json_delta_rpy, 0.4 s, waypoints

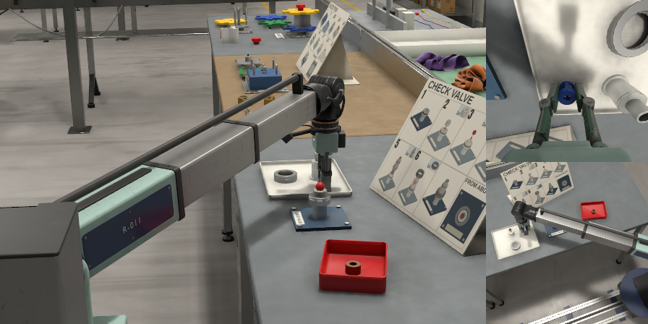R 812 -550 23, 0 0 -100, 100 1 0, 28. Base. Camera -1020 -263 673, 95 -5 -31, -6 -100 -2

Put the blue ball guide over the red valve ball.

{"arm": {"position": {"x": -0.3, "y": -0.2, "z": 11.6}, "grip": 0.01}}
